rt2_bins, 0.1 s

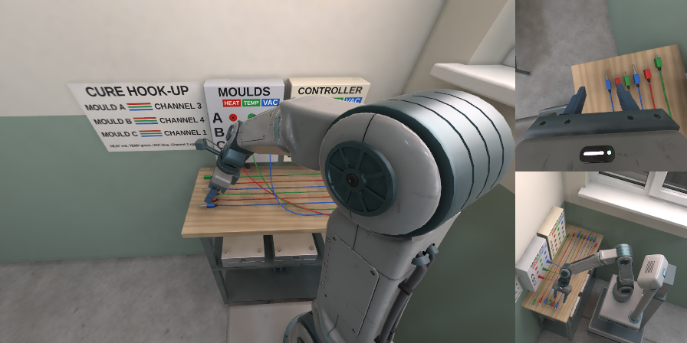R 426 267 101, 5 49 -87, 99 -12 -1, 57. Base. Camera 8 146 539, 76 -4 -65, -6 -100 0

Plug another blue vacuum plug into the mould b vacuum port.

0 128 128 119 128 128 133 122 128 128 128
